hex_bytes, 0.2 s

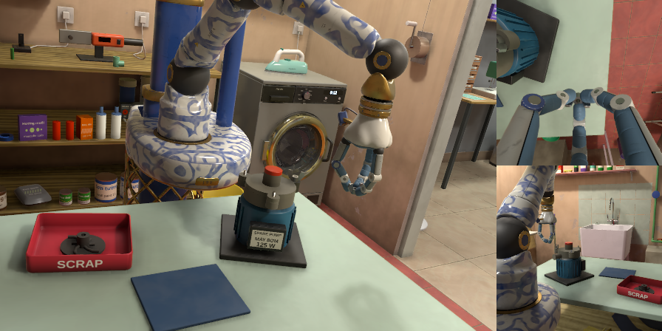R 265 334 843, 0 100 -1, 99 0 -12, 10, tips 0 -14 145, 10 5 144, -12 7 145. Base. Camera 486, 5 35 93, 99 -14 0

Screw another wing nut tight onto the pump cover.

75869268580F7EA557FFF800800800800800800800800800800800800
